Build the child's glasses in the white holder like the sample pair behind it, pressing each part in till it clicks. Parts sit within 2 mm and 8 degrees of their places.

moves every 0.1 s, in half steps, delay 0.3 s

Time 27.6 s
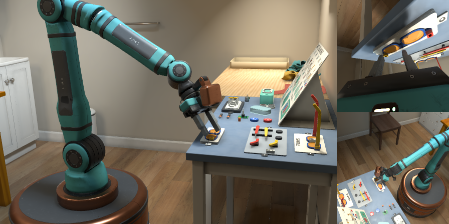C516 R532600542544576452573500568048

R497498500
R497502500
R497508500
R500518500501500501500
R501524499
R501526499503500503500
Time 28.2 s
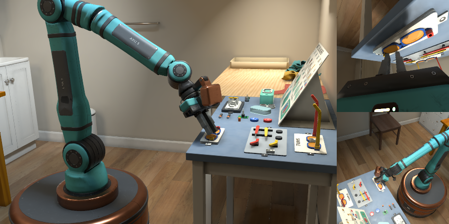C516 R532600542544576452573500568016

R500528497
R500530497
R500526497
R499508499501500501500
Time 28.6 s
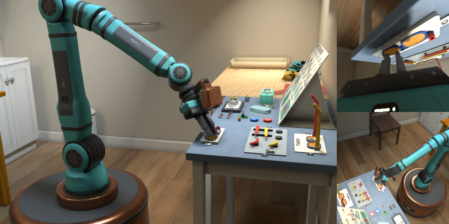C516 R532602542544576452573500568016

R499490501499500501500
R499472501
R499456501
R496458502
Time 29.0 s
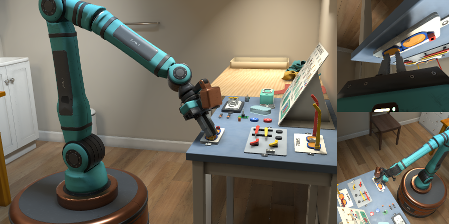C516 R532602542544576452573500568016

hold
hold
hold
hold
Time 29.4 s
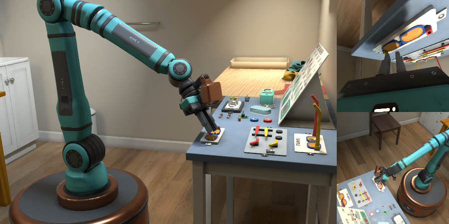C516 R532597542544576452573501568016

R515496487501494499506
R534494472501486499500
R562494448501474499500
R583494433500466500500
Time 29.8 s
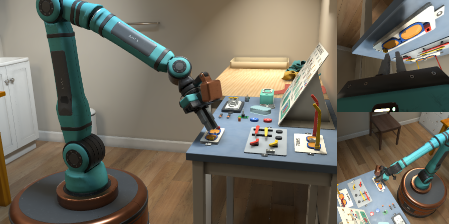C516 R532596542544576452573501568018

R595490423499462499500
R599490418499460498500
R596488419499460498500
R597488419499460498500
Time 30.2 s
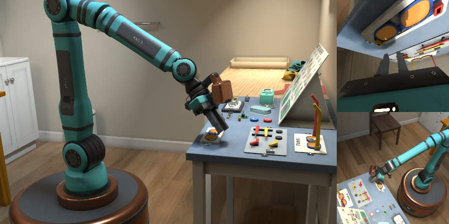C516 R542596534550576459563500578022

R599494420499460498500
R598502421499458498500
R587512430499462498500
R567518446499468496500
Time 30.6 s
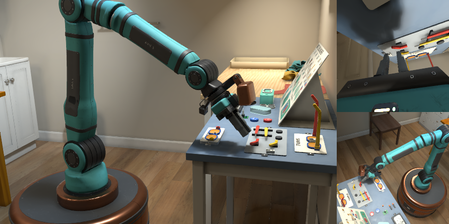C516 R559594521558576471544500590022

R542518467499480496500
R520510484
R507502494500496500500
R500498500500498500500
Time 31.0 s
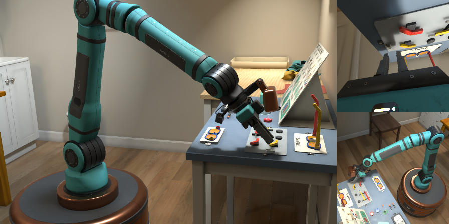C516 R573597509563576484525500597022

R498498500
R498498500
hold
R498498500
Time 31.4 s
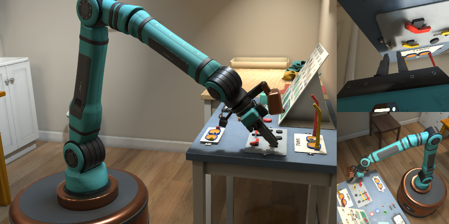C516 R574598508564576486522500598022

R498508500
R498518500500502500500
R498526500
R498526500
hold
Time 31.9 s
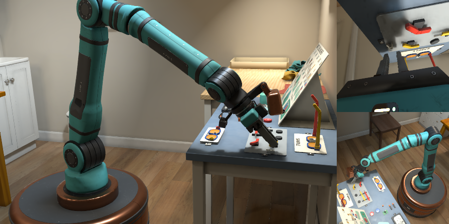C516 R574599508564576486522500598022

hold
hold
R498498500
hold
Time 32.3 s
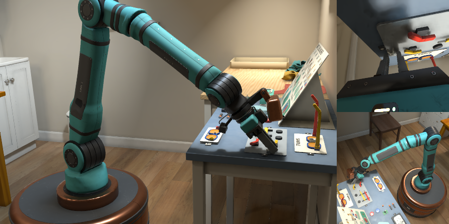C516 R574603508564576485523500597022

hold
R498498500500500500478
hold
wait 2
R498486500
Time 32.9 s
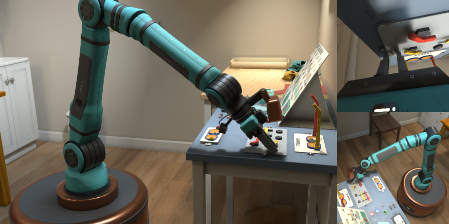C516 R574603508564576485523500597013

R498468500
R487454513
R464450539500502500500
R439462565500504500500
R420476587500506500500
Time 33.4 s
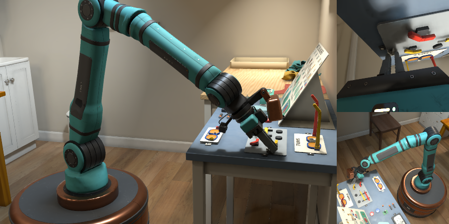C516 R574602508564576485523500597011

R412488597500506500500
R410496601500506500500
R407498603
R405500602500504500500
